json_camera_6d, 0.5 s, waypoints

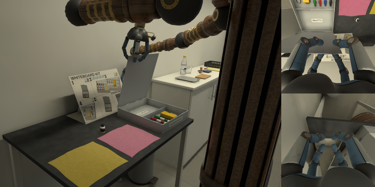R -99 -53 1657, -20 98 5, 26 10 -96, 37, tips 0 -28 179, 28 0 179, 0 28 179, -28 0 179. L -37 -212 1246, -17 90 39, 9 41 -91, 50, tips 0 34 179, 34 0 179, 0 -35 179, -35 0 179. Base. Camera 560, 6 -95 -30
{"right": {"position": [-0.099, -0.053, 1.657], "rotation": [0.946, 0.178, 0.270, 0.256, 0.101, -0.961], "gripper": 0.037, "thumb": [0.000, -0.028, 0.179], "index": [0.028, 0.000, 0.179], "middle": [0.000, 0.028, 0.179], "ring": [-0.028, 0.000, 0.179]}, "left": {"position": [-0.037, -0.212, 1.246], "rotation": [0.981, 0.120, 0.154, 0.093, 0.409, -0.908], "gripper": 0.050, "thumb": [0.000, 0.034, 0.179], "index": [0.034, 0.000, 0.179], "middle": [0.000, -0.035, 0.179], "ring": [-0.035, 0.000, 0.179]}, "base": [0.000, 0.000, 0.000]}

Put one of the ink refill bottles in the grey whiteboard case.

{"right": {"position": [-0.152, -0.033, 1.648], "rotation": [0.942, 0.142, 0.304, 0.287, 0.133, -0.949], "gripper": 0.036, "thumb": [0.000, -0.027, 0.179], "index": [0.028, 0.000, 0.179], "middle": [0.000, 0.028, 0.179], "ring": [-0.028, 0.000, 0.179]}, "left": {"position": [0.043, -0.141, 1.197], "rotation": [0.942, 0.253, 0.220, 0.053, 0.536, -0.843], "gripper": 0.049, "thumb": [0.000, 0.035, 0.179], "index": [0.034, 0.000, 0.179], "middle": [0.000, -0.035, 0.179], "ring": [-0.035, 0.000, 0.179]}, "base": [0.000, 0.000, 0.000]}
